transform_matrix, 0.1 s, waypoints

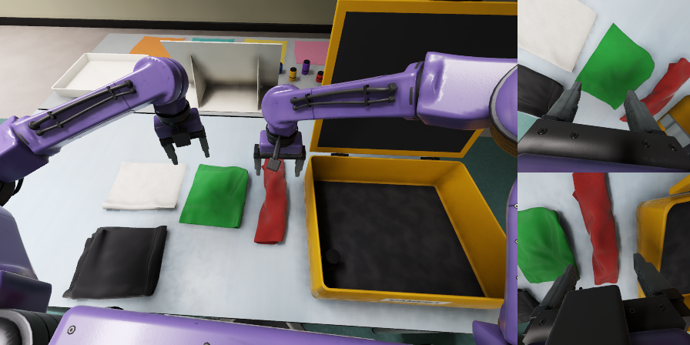R 489 -8 147, 0 -1 -100, 5 -100 1, 93. L 483 219 191, 0 -1 -100, 39 -92 1, 70. Base. Head 6 54. Camera 122 7 643, 58 6 -81, 10 -100 0
right matrix: 0.999 0.054 -0.003 0.489 0.054 -0.998 -0.008 -0.008 -0.003 0.007 -1.000 0.147; gripper: 0.093
left matrix: 0.921 0.390 0.002 0.483 0.390 -0.921 -0.006 0.219 -0.001 0.006 -1.000 0.191; gripper: 0.070
base: 0.000 0.000 0.000
head: 0.100 0.950

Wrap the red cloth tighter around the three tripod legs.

right matrix: 0.998 0.070 0.002 0.490 0.070 -0.998 -0.003 -0.008 0.002 0.003 -1.000 0.084
left matrix: 0.921 0.390 0.001 0.483 0.390 -0.921 -0.006 0.220 -0.001 0.006 -1.000 0.191
head: 0.100 0.961
